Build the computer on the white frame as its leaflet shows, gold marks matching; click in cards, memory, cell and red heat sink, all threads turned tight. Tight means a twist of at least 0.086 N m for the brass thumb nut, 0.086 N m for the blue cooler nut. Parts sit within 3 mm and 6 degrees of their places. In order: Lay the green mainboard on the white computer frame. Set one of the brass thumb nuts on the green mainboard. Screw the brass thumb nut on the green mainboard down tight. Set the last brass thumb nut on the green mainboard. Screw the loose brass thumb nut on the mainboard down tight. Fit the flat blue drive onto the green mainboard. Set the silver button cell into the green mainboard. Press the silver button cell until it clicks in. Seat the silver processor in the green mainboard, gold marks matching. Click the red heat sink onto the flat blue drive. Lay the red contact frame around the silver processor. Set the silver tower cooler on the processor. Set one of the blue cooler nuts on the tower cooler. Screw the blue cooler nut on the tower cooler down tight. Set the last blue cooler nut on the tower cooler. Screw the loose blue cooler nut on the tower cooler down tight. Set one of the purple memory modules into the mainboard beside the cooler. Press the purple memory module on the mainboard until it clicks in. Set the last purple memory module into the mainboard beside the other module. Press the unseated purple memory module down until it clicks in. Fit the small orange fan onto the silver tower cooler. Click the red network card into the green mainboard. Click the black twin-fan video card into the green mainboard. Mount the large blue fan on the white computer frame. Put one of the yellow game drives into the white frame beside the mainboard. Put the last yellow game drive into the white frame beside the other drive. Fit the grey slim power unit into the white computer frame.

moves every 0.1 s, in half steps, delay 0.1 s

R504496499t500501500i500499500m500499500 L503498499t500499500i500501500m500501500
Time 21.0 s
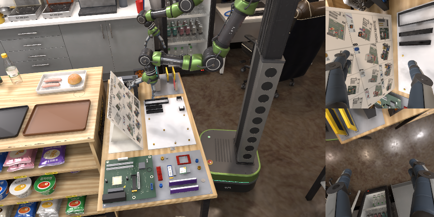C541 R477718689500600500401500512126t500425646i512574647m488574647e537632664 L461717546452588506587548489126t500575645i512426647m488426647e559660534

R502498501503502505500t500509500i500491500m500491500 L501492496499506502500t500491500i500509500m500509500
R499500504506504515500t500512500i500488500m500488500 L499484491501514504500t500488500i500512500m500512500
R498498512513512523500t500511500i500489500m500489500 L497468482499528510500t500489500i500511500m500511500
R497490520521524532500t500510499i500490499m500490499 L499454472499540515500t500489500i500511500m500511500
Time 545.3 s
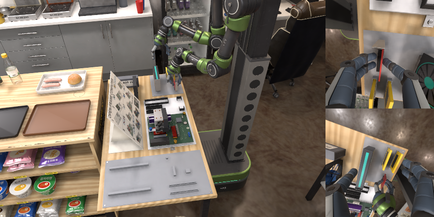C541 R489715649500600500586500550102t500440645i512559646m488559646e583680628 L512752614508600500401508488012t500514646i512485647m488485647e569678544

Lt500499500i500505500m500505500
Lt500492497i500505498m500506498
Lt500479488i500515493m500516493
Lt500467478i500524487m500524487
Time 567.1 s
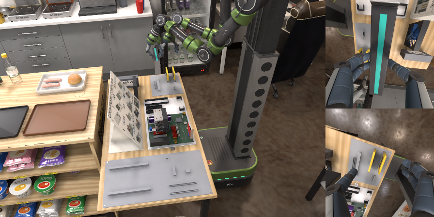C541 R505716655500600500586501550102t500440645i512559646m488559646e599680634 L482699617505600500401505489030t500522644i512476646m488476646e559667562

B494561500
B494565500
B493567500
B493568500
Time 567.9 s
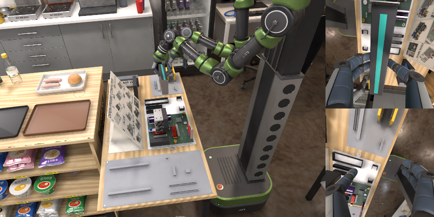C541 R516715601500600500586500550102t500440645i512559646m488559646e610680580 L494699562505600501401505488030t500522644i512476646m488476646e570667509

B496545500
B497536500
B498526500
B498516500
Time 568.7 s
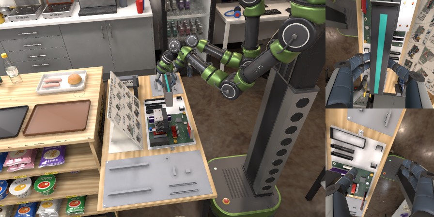C541 R521715577500600500586500550102t500440645i512559646m488559646e615680556 L498699538505600501401505488030t500523644i512476646m488476646e575667485

hold
hold
L509504485
L515518476
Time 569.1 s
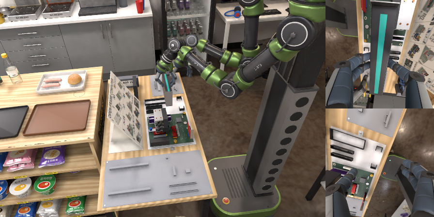C541 R521715577500600500586500550102t500440645i512559646m488559646e615680556 L498699538505600501401505488030t500523644i512476646m488476646e575667485

L525536459
L533552443
L542566425
L546576413
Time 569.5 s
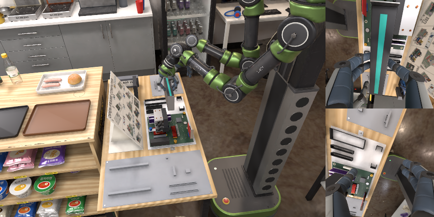C541 R521716577500600500586500550102t500440645i512559646m488559646e615680556 L501705533505600501401505488030t500523644i512476646m488476646e580671480

L551582407501500498500
L550584408
L546578418
L539570430
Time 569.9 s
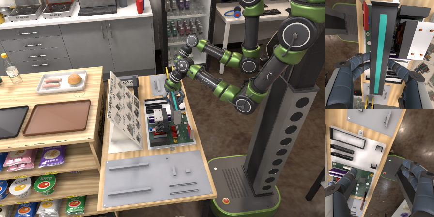C541 R521715577500600500586500550102t500440645i512559646m488559646e615680556 L509719518506600501401506488030t500523644i512476646m488476646e591677468

L529558450
L519548465
L513532480
L507518488
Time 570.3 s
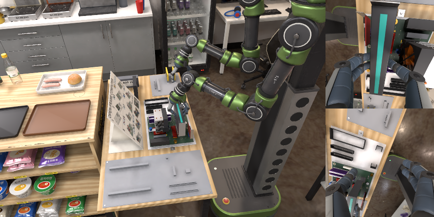C541 R521715577500600500586500550102t500440645i512559646m488559646e615680556 L514730509506600501401506488030t500523644i512476646m488476646e599680461

L506508494
hold
hold
hold
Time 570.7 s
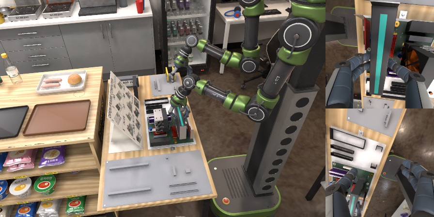C541 R521715577500600500586500550102t500440645i512559646m488559646e615680556 L515733507506600501401506488030t500523644i512476646m488476646e601680460

hold
hold
hold
L502496501
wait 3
L501498498504500500500
L501502498509502501500
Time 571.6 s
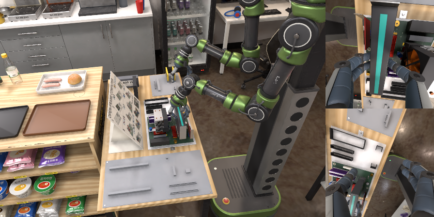C541 R521715577500600500586500550102t500440645i512559646m488559646e615680556 L515733508506600501401506488030t500523644i512476646m488476646e600680460

L502504497509502501500t500469486
L503506495509500501500
L503504495
L502504497
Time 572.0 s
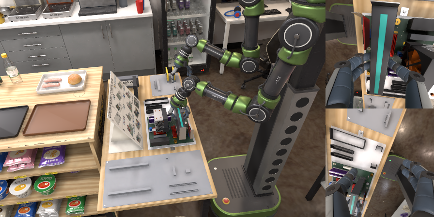C541 R521715577500600500586500550102t500440645i512559646m488559646e615680556 L515734508506600505401506489030t500523644i512476646m488477646e602680459

L502502497
hold
L503500495497500501500
hold
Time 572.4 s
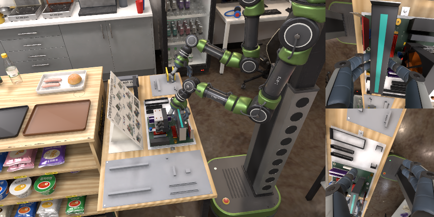C541 R521715577500600500586500550102t500440645i512559646m488559646e615680556 L515735507506600507401506489030t500523644i512477646m488477646e602680459

L502500497496500500500
L501502498494500499500
L502502501494500499500
L502504504493500500500
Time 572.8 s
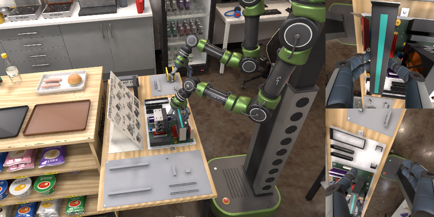C541 R521715577500600500586500550102t500440645i512559646m488559646e615680556 L515735507506600504401506489030t500523644i512477646m488477646e602680459

L501502503496500500500
hold
hold
hold
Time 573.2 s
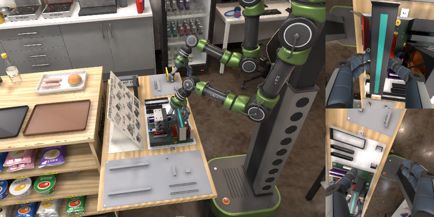C541 R521715577500600500586500550102t500440645i512559646m488559646e615680556 L515736508506600502401506489030t500523644i512476646m488477646e600680460

hold
L503504499
L504510498
L504514498
L507520497
L507524497
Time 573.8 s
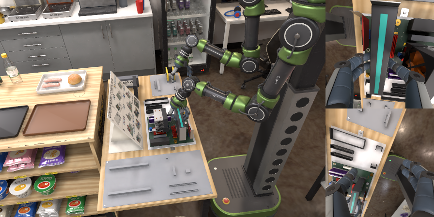C541 R521715577499600500586500550102t500440645i512559646m488559646e615680556 L515736508506600502401506489030t500523644i512477645m488477646e600680460

L508528495
L508528495t500466482i500527490m500528489
hold
hold
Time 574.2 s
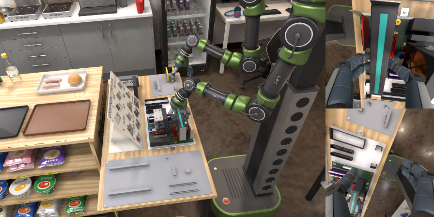C541 R521715577499600500586501550102t500440645i512559646m488559646e615680556 L515737508505600502401505489029t500522644i512476645m488476646e600680460

hold
L509530494
L509534494
hold
hold
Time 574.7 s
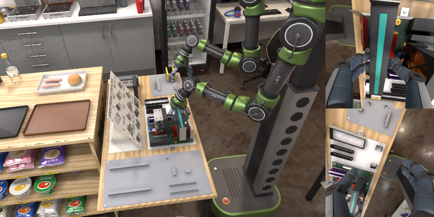C541 R521715577499600500586501550102t500440645i512559646m488559646e615680556 L515737508505600502401506489029t500522643i512476645m488476645e600680460

hold
L508522495t500475489i500521493m500522493
L504510498t500491497i500508498m500508498
L504502498t500501500i500500501m500499500
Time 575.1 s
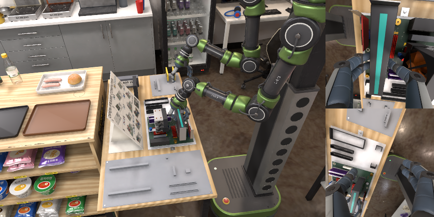C541 R521715577499600500586501550102t500440645i512559646m488559646e615680556 L515737508506600502401506489030t500523643i512476645m488476645e600680460

L501496498t500501500i500498500m500498500
Lt500502500i500497500m500497500
L503494499t500503500i500497500
L503486499m500498500
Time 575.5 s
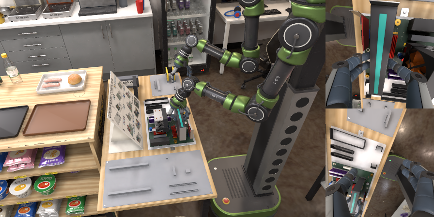C541 R521715577500600500586500550102t500440645i512559646m488559646e615680556 L515736508507600502401507489036t500525643i512473645m488473646e600680461

L503476499
L503466499t500502501m500498500
L503460499t500503502i500498501m500498501
L503464499t500504502
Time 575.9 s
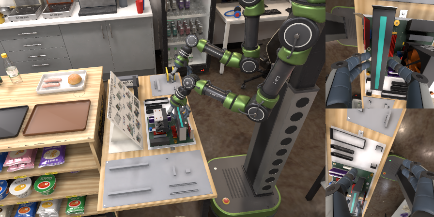C541 R521715577500600500586500550102t500440645i512559646m488559646e615680556 L515732508506600502401506489040t500528644i512471646m488471646e600680461

L503474499
L503484499
Lt500501500i500499500
hold
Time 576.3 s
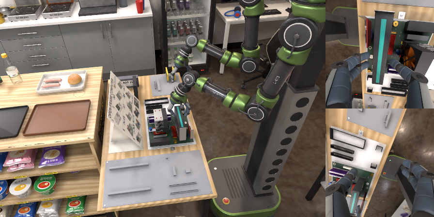C541 R521715577500600500586500550102t500440645i512559646m488559646e615680556 L515728508506600502401506489045t500531645i512470646m488469647e600680461

Lt500501500
L501500498
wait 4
L503502499
hold
hold
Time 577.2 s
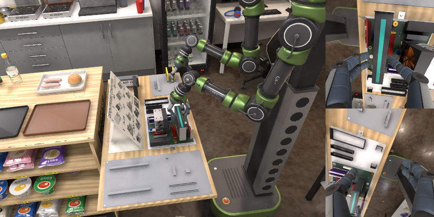C541 R521715577500600500586500550102t500440645i512559646m488559646e615680556 L515728508506600502401507489046t500532645i512469646m488469647e600680461

hold
Rt500505500i500495500m500495500 L505486489500496500500
Rt500513500i500488500m500488500 L509476475500490500500
Rt500513500i500488500m500487500 L517472449499480502500
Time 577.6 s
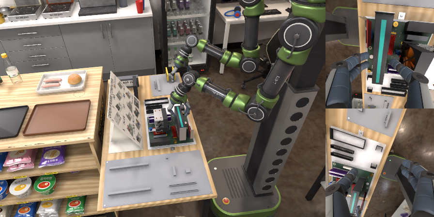C541 R521715577500600500586500550097t500442645i512557646m488556646e615680556 L515728507506600502401507488046t500532645i512469646m488469647e600680461

R500498500t500513500i500488500m500488500 L527474422499472502500
R488500504500502500500t500513500i500488500m500488500 L535480397499464502500
R471502508500504500500t500513500i500488500m500488500 L543484381499460502500
R446504516500508500500t500503500i500498500m500498500 L545488370497456501500
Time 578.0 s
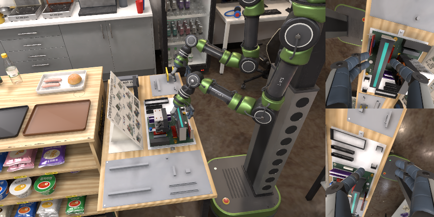C541 R520715578500600500587500550065t500459645i512541646m488541646e614680556 L519724494505600502404506472046t500532645i512469646m488469647e606681456

R423506523501512498500t500508499i500494499m500494499 L547488367497456501500
R398510531501516498500t500503500i500497500m500497500 L545488366497456501500
R385510537501518498500t500504500i500495500m500495500 L547488367497454501500
R376512541501520498500t500502500i500498500m500498500 L547488367496454502500
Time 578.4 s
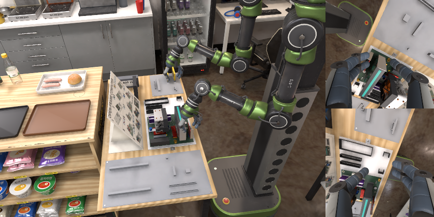C541 R506717582501600500590499544052t500466645i512535646m488535646e603681561 L527722472504600503415505448046t500532645i512469646m488469647e618681450

R374510540501520498500t500513498i500490499m500490499 L547488367496454502500
R373510539501520498500t500500501i500498500m500498500 L547488367496456502500
R373510539502518501500t500497501 L547488367496456500500
R373510542502518501500m500503501 L547488367496456500500
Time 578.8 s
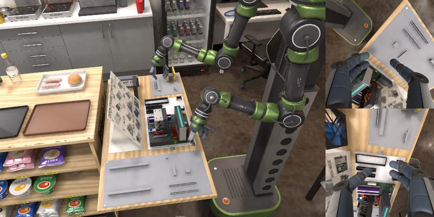C541 R485719588503600500594497533041t500472645i512530646m488530646e583679567 L534720450502600503431503428046t500532645i512469646m488469647e628680449

R373510542502520501500 L547490367496454500500
R373510542501520498500 L545490366497454501500
R375512538501520498500 L546490364497454501500
R386512536502518501500 L546488364496456502500
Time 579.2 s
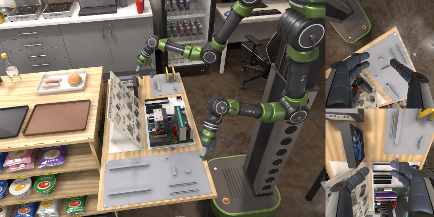C541 R463721595504600500597496522048t500467646i512532646m488532647e563673573 L542718428501600502453503412046t500532645i512469646m488469647e633679454

R401514531502516501500 L545488366494456501500
R427516523502512501500 L542488378494460501500
R450520516502508501500 L537490394497464501500
R473520509502506501500 L530494417497472501500
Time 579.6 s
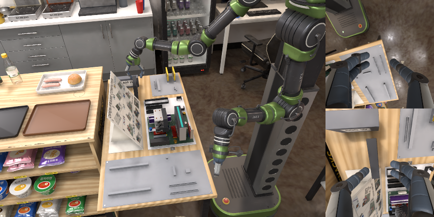C541 R446724600505600500599495513048t500467646i512532646m488532647e546662578 L549716406500600501476501403046t500532645i512469646m488469647e630679460

R487514506 L521496440497480501500
R496508502 L512498465
R500502500 L506498483
hold
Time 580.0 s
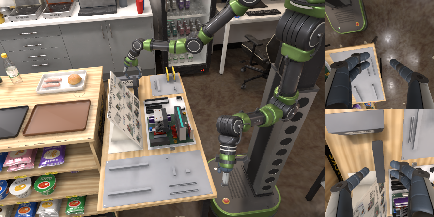C541 R444727601505600500599495511048t500467646i512532646m488532647e541658579 L552715397500600500487500401046t500532645i512469646m488469647e626680460

hold
hold
R503506499
R503514499
R503526499499500502500
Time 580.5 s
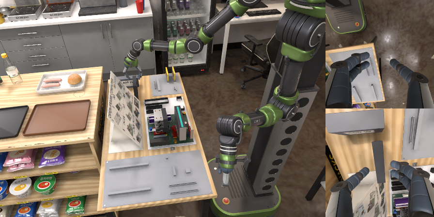C541 R444728601504600501599496511048t500467646i512532646m488532647e541658579 L553715396500600500487500401046t500532645i512469646m488469647e625680460

R503532499
R503532499
R503528499
R503520499
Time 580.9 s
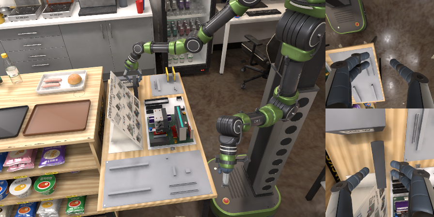C541 R443733601504600500599496511048t500467646i512532646m488532647e540657579 L552715396500600500487500401046t500532645i512469646m488469647e625680460

R503512499
hold
R503500499
hold
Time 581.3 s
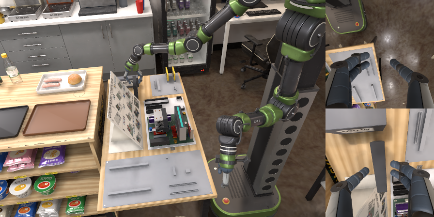C541 R444735601504600500599496512048t500467646i512532646m488532647e540657580 L552715396500600500487500401046t500532645i512469646m488469647e625680460

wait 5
Rt500509500i500492501m500491500
Rt500512500i500489501m500488500
Rt500512500i500488500m500488500
Rt500508500i500491500m500492500
Rt500507498i500494498m500495498
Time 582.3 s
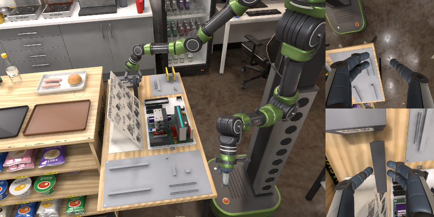C541 R444736601504600500599496512028t500478646i512523647m488522647e540657580 L552715396500600500487500401046t500532645i512469646m488469647e625680460

Rt500514494i500489496m500489496
Rt500521490i500483493m500483493
Rt500521490i500483493m500482493
Ri500482493
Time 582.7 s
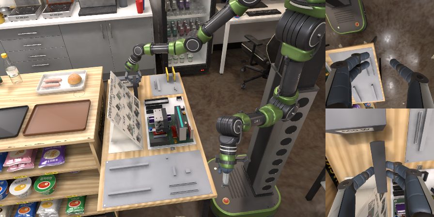C541 R444736601504600500599496512020t500482644i512519646m488519646e540657580 L552715396500600500487500401046t500532645i512469646m488469647e625680460

hold
hold
R507482497
R510466495
R526450488
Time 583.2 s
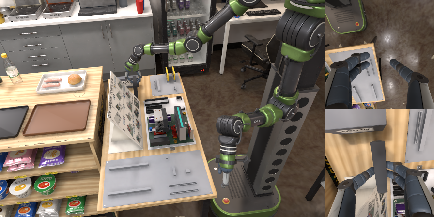C541 R444735601504600500599496512019t500483644i512519646m488519646e540657579 L552715396500600500487500401046t500532645i512469646m488469647e625680460

R548442480
R577448467
R599458458
R612476452
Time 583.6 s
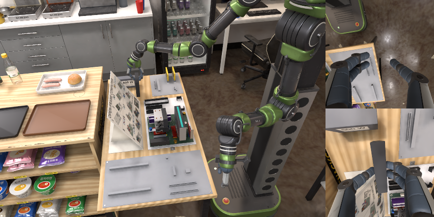C541 R450727598503600500599497512019t500483644i512519646m488519646e549665576 L552715396500600500487500401046t500532645i512469646m488469647e625680460

R616486449
R619494449
R620496447
R619498449
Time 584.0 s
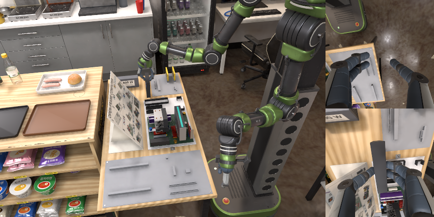C541 R469724590503600500599497511019t500483644i512519646m488519646e568675570 L553715396500600500487500401046t500532645i512469646m488469647e625680460

R619498449499500497500
R619500449
R619498449
R619498449
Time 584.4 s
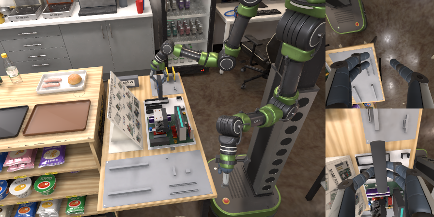C541 R489724582504600500599496512019t500483644i512519646m488519646e588680565 L553715396500600500487500401046t500532645i512469646m488469647e625680460

R618498450
R607500456
R594504462
R573508470
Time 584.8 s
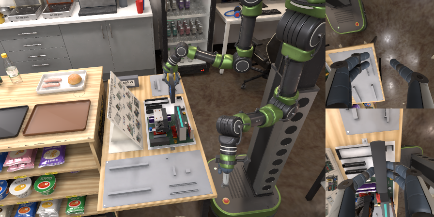C541 R508724573504600500599496511019t500483644i512519646m488519646e607681560 L553715396500600500487500401046t500532645i512469646m488469647e625680460

R551512478
R532512487
R519512493t500519492m500481493
hold
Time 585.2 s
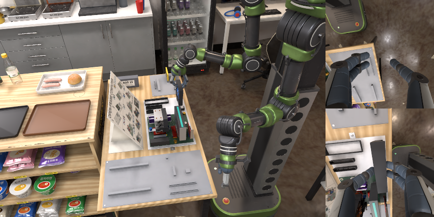C541 R518726569504600500599496512019t500483644i512519646m488519646e618680559 L553715396500600500487500401046t500532645i512469646m488469647e625680460

hold
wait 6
R502500501
hold
hold
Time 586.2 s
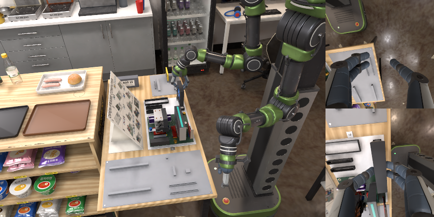C541 R519727569504600500599496512019t500483644i512519646m488519646e619679559 L552715396500600500487500401046t500532645i512469646m488469647e625680460

R502498501
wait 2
R501500498502500501500
R501504498506500501500
R500506496509500501500
R501506494509500501500
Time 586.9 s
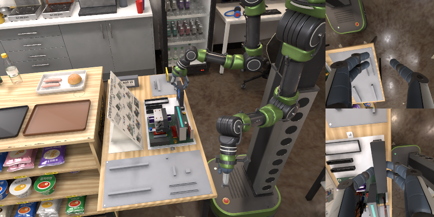C541 R519727569504600501599496511019t500483644i512519646m488519646e619679559 L552715396500600500487500401046t500532645i512469646m488469647e625680460

R501506494509500501500
R502508497
R502506497502500501500
R504504498
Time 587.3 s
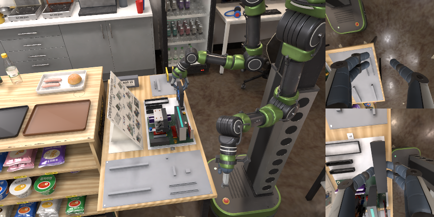C541 R519729568504600506599495511019t500483644i512519646m488519646e620679560 L552715396500600500487500401046t500532645i512469646m488469647e625680460

R504504498497500501500
R502504497
R503504499496500500500
R501506503494500499500
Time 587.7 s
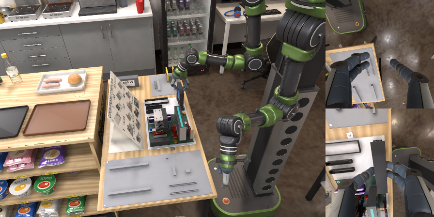C541 R519729568503600505599496511019t500483644i512519646m488519646e620679560 L553715396500600500487500401046t500532645i512469646m488469647e625680460

R500498500500500500500
R501498498
hold
hold
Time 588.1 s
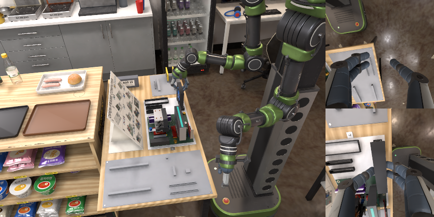C541 R519729568503600504599496511019t500483644i512519646m488519646e620679560 L553715396500600500487500401046t500532645i512469646m488469647e625680460

hold
hold
R502500501
R501500506496500500500t500518493i500481492
R501502510494500499500
